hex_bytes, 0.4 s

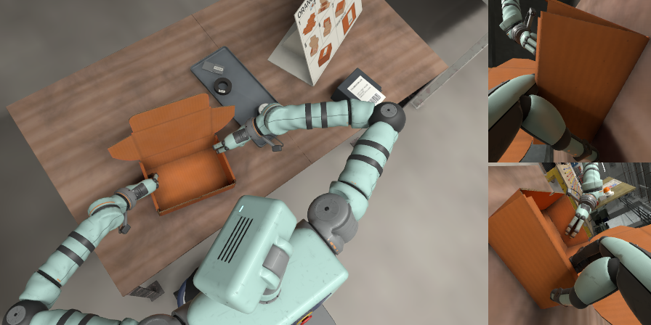R 67 1100 448, -33 94 11, -86 -24 -46, 27, tips 12 19 105, 17 58 105, 4 58 105. L -152 1144 351, -3 81 59, -87 27 -41, 34, tips 10 5 104, 21 -40 103, 4 -43 105. Base. Camera 1179, 11 93 34, 99 -12 0

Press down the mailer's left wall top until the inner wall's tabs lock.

8297C37FB80A76D7FC3887FF7647F58029338207FB92C8208177FE8487F5818867CA38008008007F18197F07FC8217FC8007FC7FD
